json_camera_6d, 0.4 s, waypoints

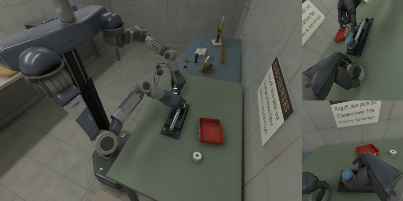R 155 -6 857, 48 12 87, 78 40 -48, 41, tips 15 9 124, 15 85 125, 7 44 74, -10 40 66, -21 40 59. L 166 -62 1016, 6 72 69, -40 -61 68, 36, tips 15 -11 124, 15 -80 125, 6 -45 63, -10 -43 56, -22 -42 50. Base. Camera 702, -6 -72 -69
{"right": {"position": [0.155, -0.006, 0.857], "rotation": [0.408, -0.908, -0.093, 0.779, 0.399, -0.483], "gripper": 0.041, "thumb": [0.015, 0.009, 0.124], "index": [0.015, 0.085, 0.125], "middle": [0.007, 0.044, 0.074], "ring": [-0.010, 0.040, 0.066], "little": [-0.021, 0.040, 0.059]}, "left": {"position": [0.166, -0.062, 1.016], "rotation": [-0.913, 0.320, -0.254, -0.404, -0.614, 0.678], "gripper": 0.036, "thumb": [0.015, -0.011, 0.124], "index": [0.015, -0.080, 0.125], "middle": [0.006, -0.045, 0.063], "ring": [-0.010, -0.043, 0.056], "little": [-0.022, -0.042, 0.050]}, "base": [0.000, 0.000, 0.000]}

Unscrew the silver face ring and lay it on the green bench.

{"right": {"position": [0.156, -0.007, 0.857], "rotation": [0.407, -0.909, -0.092, 0.780, 0.398, -0.483], "gripper": 0.040, "thumb": [0.015, 0.009, 0.125], "index": [0.015, 0.085, 0.125], "middle": [0.007, 0.043, 0.073], "ring": [-0.010, 0.040, 0.065], "little": [-0.021, 0.040, 0.059]}, "left": {"position": [0.166, -0.060, 1.017], "rotation": [-0.912, 0.321, -0.253, -0.405, -0.614, 0.678], "gripper": 0.021, "thumb": [0.017, -0.029, 0.122], "index": [0.016, -0.063, 0.123], "middle": [0.006, -0.044, 0.063], "ring": [-0.010, -0.043, 0.056], "little": [-0.021, -0.042, 0.050]}, "base": [0.000, 0.000, 0.000]}
